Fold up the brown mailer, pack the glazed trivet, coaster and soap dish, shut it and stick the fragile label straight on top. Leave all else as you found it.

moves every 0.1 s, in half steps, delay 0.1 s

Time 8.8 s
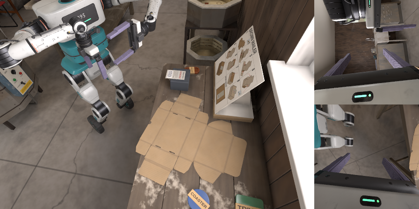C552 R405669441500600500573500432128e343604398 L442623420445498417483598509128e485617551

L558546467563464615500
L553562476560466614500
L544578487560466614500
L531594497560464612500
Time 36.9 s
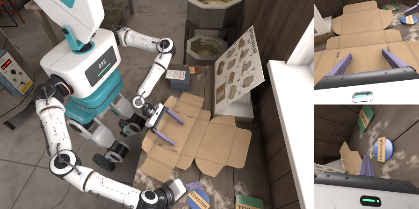C552 R529706303572560536447580472000e412652306 L511715368573560467459500409120e499642447

R542544522
R529524522500500500500
R525510521
R522512520
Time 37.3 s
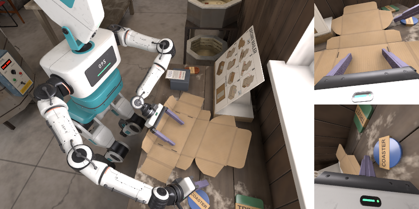C552 R537714308572560535446580474000e421656313 L511715368573560468459500409120e499642447

R516508513
hold
hold
hold
hold
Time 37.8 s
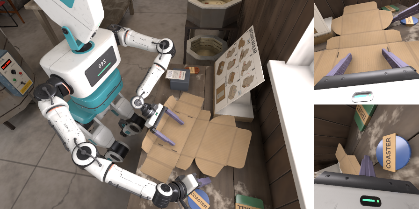C552 R540715310572560535446580473000e424657316 L511715368573560468459500409120e499642447

hold
R500504500
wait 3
R497502500 L496516495
R494502500 L492516491
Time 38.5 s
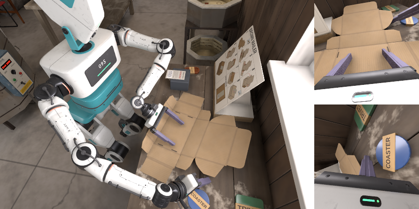C552 R540715310572560535446580473000e424658315 L511715368573560468460500409120e499642447

R493502498 L491516489
R494502500 L493516488
R494502500 L493516488
L491516489
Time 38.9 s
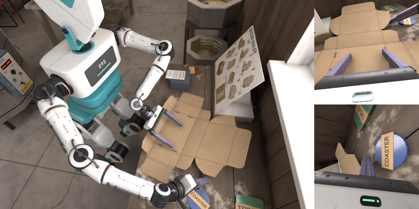C552 R538715310572560535446580473000e422657314 L510715365573561468460500409120e498643444

R497502500
R500502500 L497516500
hold
hold
R494472487500500500536
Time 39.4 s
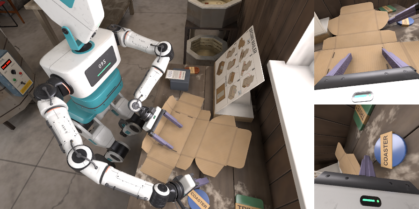C552 R538715310572560535446580473000e421657313 L509715364573561468459500409120e497643443

R489444475496496498540
R495454478483484489540
R503482495469472479540
R506496500464468476533
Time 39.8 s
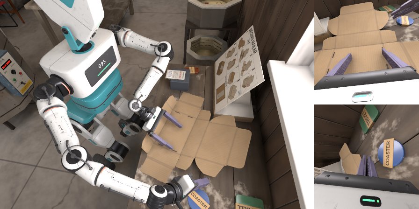C552 R536707307572560535451580466017e419654311 L508715364573561468459500409120e497644443

R506496500464468476500
R508496501464468476500
R510498502465470477500
R505500503477480485500
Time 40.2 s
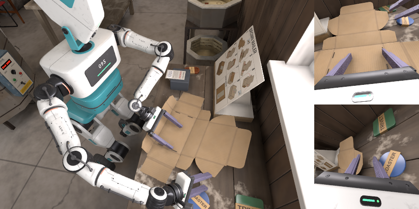C552 R537706307574556537477573436050e419656311 L509715364573561468459500409120e497643443

hold
R502502499
R504502502
R512504521
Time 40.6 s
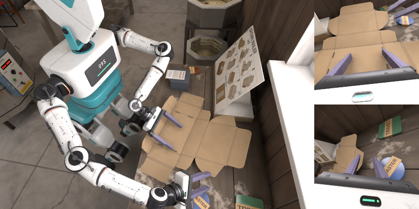C552 R538705307575555538488567427050e420657312 L509715364573561468459500409120e497643443

R521506540
R524506550
R523500546500500500490e508492504
R510486531
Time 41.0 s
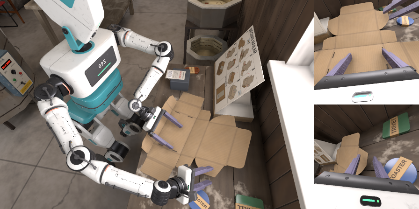C552 R541706315575555538488567427050e421658313 L509715364573561468459500409120e497643443

R498472513500500500464
R491468505
R492468506500500500460
R498478510503500500469
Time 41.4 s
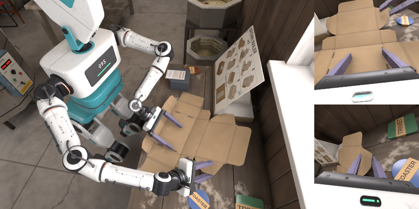C552 R542702319575555538488567427042e419654311 L509715364573561468459500409120e497643443

hold
hold
hold
R500502500
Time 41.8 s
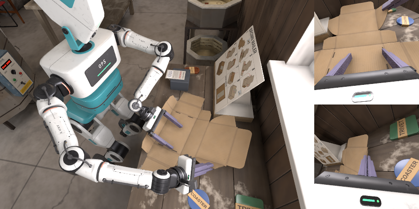C552 R541698320575554538488568428002e418653310 L509715364573561468459500409120e497643443

hold
hold
L500508503
L501500504
R498502494 L505498509501502502500
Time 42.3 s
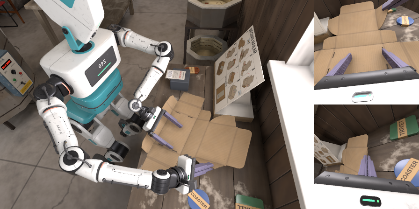C552 R541698320575554538488568428002e418653310 L508715364572561468459500409120e497643443

R495502488 L507498515
R493500485 L507498518500504500500
R493500485 L507498518e511484519
R493500485 L507498518500504500500
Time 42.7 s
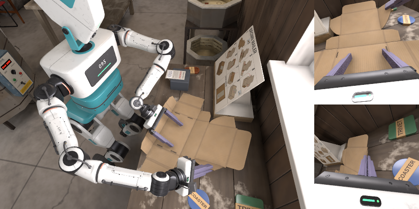C552 R540698318575554538488568428002e417653309 L510715367571562467458500409120e499642446

R493502485 L507502518500504500500
L506512510
R500500500494500502500 L501522502
R503496510472508513500 L500522500
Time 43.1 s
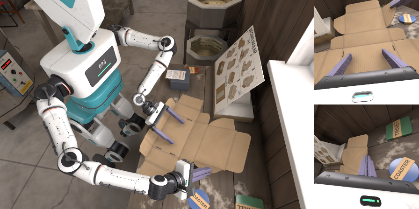C552 R539698316575554538488568428002e416653309 L511715370571561465455500411120e501641450

R507492520449516527500e518390503 L497524503e501510502
R508492525441520532500e546366529 Le503508500
R508494525439520533500
R509500524439520533500
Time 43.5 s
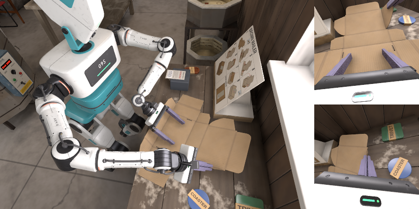C552 R540697318570570515473545415002e421634311 L511715369572559464455500411120e500642449

R510502521439520533500
R511504519441520532500
R510506518448516528500
R503504503488502507500
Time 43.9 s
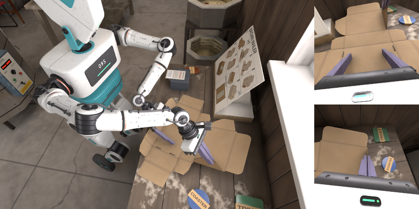C552 R542695323549581468453494412002e440621334 L511715369572559464456500410120e500642449

R495504488531486484500
R490504479553478473500
R490506482556478474500
R491508484555478475500
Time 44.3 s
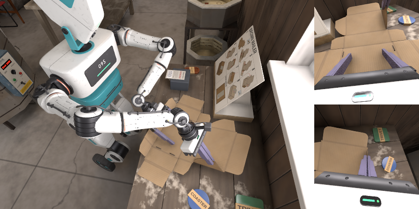C552 R541696322553581475455502411002e435623326 L511715369572559464455500411120e500642449

R493508485553478473500
R493510485553478473500 L497524505
R494510484550480476510
R495508488531488484500
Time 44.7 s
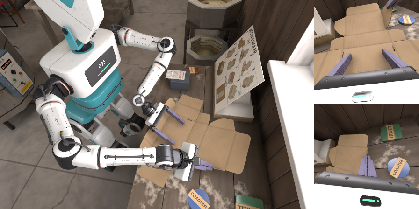C552 R540697318569570516474546415002e419639309 L511715369572559464455500411120e500642449

hold
hold
hold
hold
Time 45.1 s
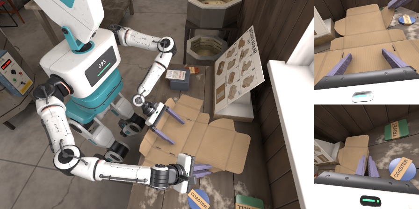C552 R539698317573562530482559421012e416648308 L511715369572559464455500411120e500642449

hold
hold
R477480488 L495530504
R454468473502500499488 L495536504
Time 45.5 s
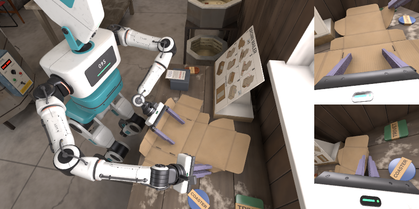C552 R539697317572562529482558421012e416647308 L511715369572559464455500411120e500642449

R461502457
R484550456504502502500
R502562472518510506500
R509548492535520510500e516526513
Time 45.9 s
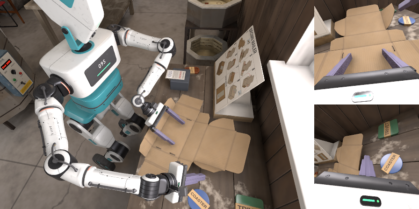C552 R532698309573562529481560422000e410649304 L511715369573558464455500410120e500642449

R514538507547526513500e524520513
R519534513551528514500e523522518
R520534517551528514500
R520534520548528514500
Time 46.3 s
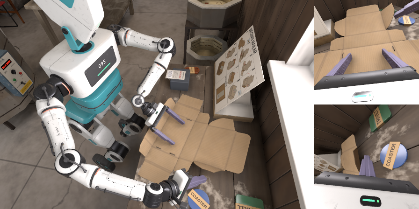C552 R534707310574557537462580454000e414654308 L511715369573558464455500410120e500642449

R523540528531518508500
R527544538513508502500
R526532541
R521512534
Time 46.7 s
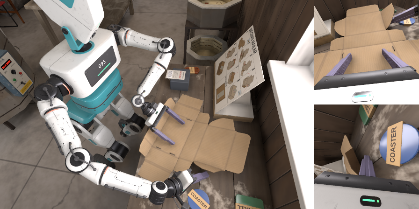C552 R539715317575553539453585475000e419661312 L511715369573558464455500410120e500642449

R518502534500500500500
R516496534
R501470526502498499500
R481440518502494496500
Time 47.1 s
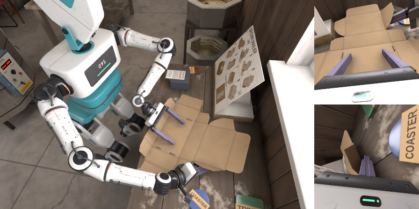C552 R542715324576553539453585476000e420661314 L511715369573558464455500410120e500642449

R460432521502480499500e469460469
R448438528498466504500
R437450534495454507500
R430462541494446508500
